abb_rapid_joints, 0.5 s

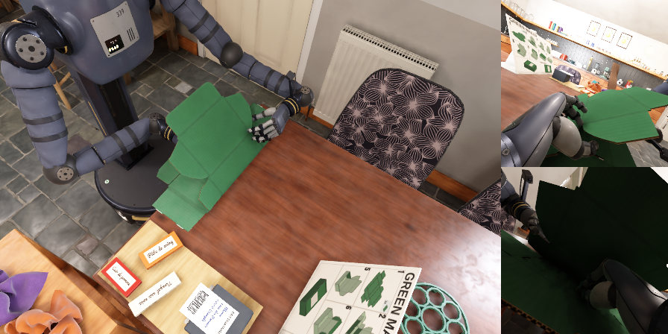R joints 20 25 -80 110 -65 -73 91, 457 -6 759, 78 9 -62, 62 6 78, 0, tips 12 51 120, 22 50 126, 3 55 128, -13 50 123, -28 49 109. L joints 38 17 -11 51 104 -103 -31, 508 136 817, -67 -66 -35, -58 75 -30, 45, tips 15 -11 124, 21 -83 125, 3 -60 120, -13 -83 122, -27 -85 109. Torso joints 609. Base. Camera 865 -444 1612, -28 47 -84, 81 59 6
T_ROB_R: MoveAbsJ [20.3,25.2,-79.9,109.8,-64.5,-72.8,91.4], vmax, fine, tool0;
T_ROB_R: g_MoveTo 0.0;
T_ROB_R: Set_thumb [12.2,51.4,120.2];
T_ROB_R: Set_index [21.5,50.5,125.7];
T_ROB_R: Set_middle [3.1,54.9,127.9];
T_ROB_R: Set_ring [-13.4,50.4,122.6];
T_ROB_R: Set_little [-28.1,49.2,109.3];
T_ROB_L: MoveAbsJ [37.6,17.4,-10.7,50.9,103.9,-103.1,-31.0], vmax, fine, tool0;
T_ROB_L: g_MoveTo 45.5;
T_ROB_L: Set_thumb [14.8,-10.6,124.4];
T_ROB_L: Set_index [21.2,-82.6,125.4];
T_ROB_L: Set_middle [2.8,-59.6,120.4];
T_ROB_L: Set_ring [-12.8,-83.0,121.9];
T_ROB_L: Set_little [-27.4,-85.2,109.4];
Set_torso [609.5];
Set_base [0.0,0.0,0.0];

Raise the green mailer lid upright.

T_ROB_R: MoveAbsJ [20.1,25.0,-80.1,107.7,-63.7,-72.1,92.6], vmax, fine, tool0;
T_ROB_R: Set_thumb [15.5,48.2,121.7];
T_ROB_R: Set_index [20.6,43.8,123.4];
T_ROB_R: Set_middle [4.2,45.0,123.6];
T_ROB_R: Set_ring [-12.6,46.8,120.9];
T_ROB_R: Set_little [-28.0,49.7,109.3];
T_ROB_L: MoveAbsJ [29.2,18.9,-5.7,63.6,108.6,-86.5,2.1], vmax, fine, tool0;
T_ROB_L: g_MoveTo 52.8;
T_ROB_L: Set_thumb [14.8,-7.6,124.5];
T_ROB_L: Set_index [21.2,-86.2,125.4];
T_ROB_L: Set_middle [1.0,-70.9,123.5];
T_ROB_L: Set_ring [-13.0,-86.8,121.8];
T_ROB_L: Set_little [-27.5,-88.2,109.3];
Set_base [0.2,0.0,0.0];
